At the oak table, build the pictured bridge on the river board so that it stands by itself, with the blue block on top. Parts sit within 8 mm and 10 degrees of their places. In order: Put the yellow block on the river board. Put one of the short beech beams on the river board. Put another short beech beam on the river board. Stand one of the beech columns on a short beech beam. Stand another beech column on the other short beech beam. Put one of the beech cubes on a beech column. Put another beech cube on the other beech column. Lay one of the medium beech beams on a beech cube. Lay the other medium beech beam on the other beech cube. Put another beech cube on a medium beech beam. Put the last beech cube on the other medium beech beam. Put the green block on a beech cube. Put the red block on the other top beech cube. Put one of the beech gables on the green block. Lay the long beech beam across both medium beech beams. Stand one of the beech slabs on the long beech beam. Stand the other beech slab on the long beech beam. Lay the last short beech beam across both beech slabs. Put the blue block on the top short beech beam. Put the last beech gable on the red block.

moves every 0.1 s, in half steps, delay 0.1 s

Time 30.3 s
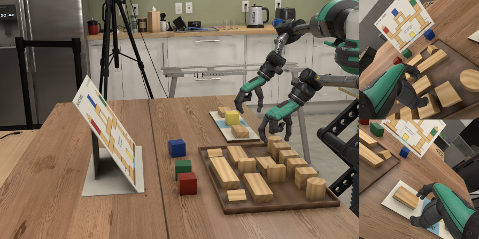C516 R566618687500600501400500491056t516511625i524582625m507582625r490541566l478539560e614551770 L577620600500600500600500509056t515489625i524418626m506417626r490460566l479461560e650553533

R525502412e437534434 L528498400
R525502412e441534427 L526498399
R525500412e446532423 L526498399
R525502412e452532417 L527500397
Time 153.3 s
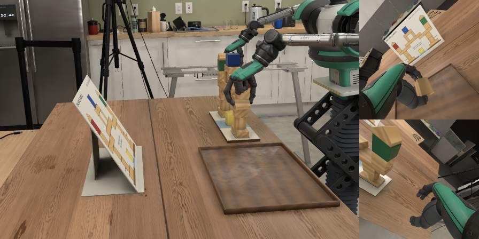C516 R562594816501600501400501490056t515511625i524582626m506582626r490540566l478539560e665519816 L547587620499600499599501512046t515485624i524424625m507424625r490457555l478458551e636535567

L515452600e435480519
L516452598500502500500e432474524
L516452598500502500500
L515452600
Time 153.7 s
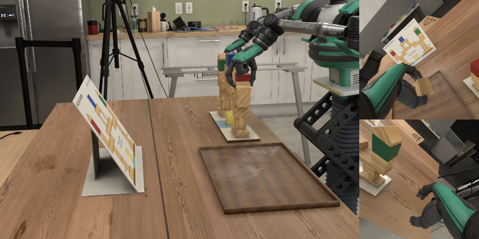C516 R562594816501600501400501490056t515511625i524582626m506582626r490540566l478539560e665519816 L551575644500600499599501511046t515485624i524424625m507424625r490457555l478458551e622531572

L515452600
L515454600500502500500e421464557
L515458600
L516466598
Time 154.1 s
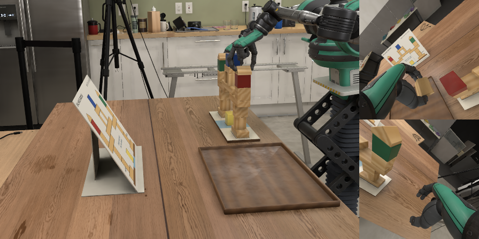C516 R562594816501600501400501490056t515511625i524582626m506582626r490540566l478539560e665518816 L554566663499600499599501510046t515485624i524424625m507424625r490457555l478458551e605524584

L515482591
L510504565
L505524538e475500529
L504526516e489500514
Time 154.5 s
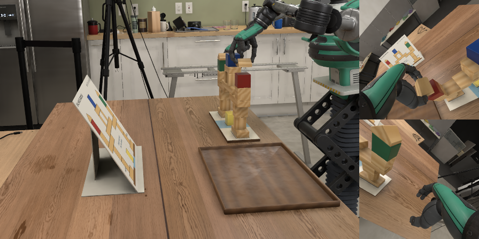C516 R562594817501600500400501490056t515511625i524582626m506582626r490540566l478539560e665519816 L556567678499600498599501510046t515485624i524424625m507424625r490457555l478458551e595522596

L502518504
L501508498
L501504498
L500502500
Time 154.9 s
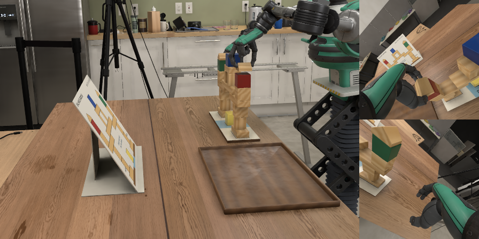C516 R562594816501600500400501490056t515511625i524582626m506582626r490540566l478539560e665519816 L557569679499600499599501510046t515485624i524424625m507424625r490457555l478458551e594522596

hold
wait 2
L497508498501502498500
L494516499t500488499i500505500m499506499
L494516499501502498500t500496500i500502500m500502500
